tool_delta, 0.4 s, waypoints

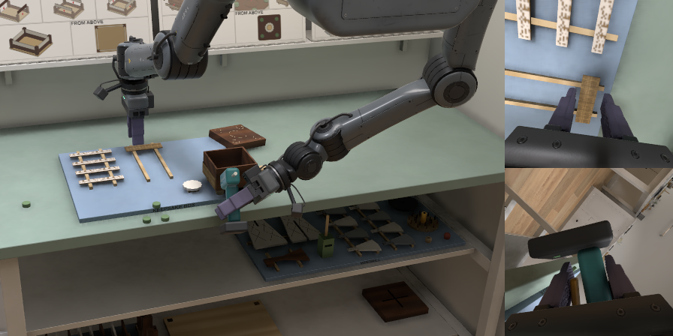R -31 806 1415, -81 39 -43, 13 -61 -78, 48. L -266 796 1764, 0 100 0, -34 0 94, 39. Base. Camera 1630, 2 44 90, 100 -4 0

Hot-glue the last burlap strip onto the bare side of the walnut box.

R501497495500500500489 L500499523499500499461 B500500500
